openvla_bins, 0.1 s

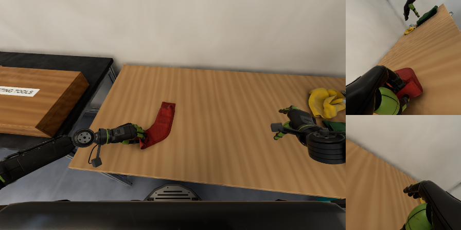R 435 37 531, 16 29 94, 40 -89 21, 96, tips 15 -12 123, 21 105 124, 4 106 125, -12 107 122, -28 105 102. L -157 121 614, 34 42 84, -85 53 8, 5, tips 17 -43 120, 20 -63 124, 4 -63 124, -13 -62 122, -28 -64 110. Base. Head 0 54. Camera 1389, 0 -58 -81

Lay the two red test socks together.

128 128 128 128 128 128 254 128 128 128 128 128 128 128 128 128 128 128 128 128 128 128 129 128 128 128 128 128 0 129 126 127 128 129 127 128 130 128 128 129 128 128 128 128 128 128 128 128 128
